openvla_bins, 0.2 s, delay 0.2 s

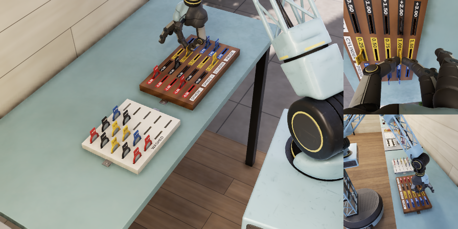R 61 -256 1611, -5 68 73, -85 -42 33, 0, tips 0 -12 175, 30 95 176, 0 10 178, -30 97 175. Camera 996, -4 -73 -69

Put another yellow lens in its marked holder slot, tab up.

128 127 127 128 128 128 14 128 125 128 128 128 128 128 130 128 128 128 128
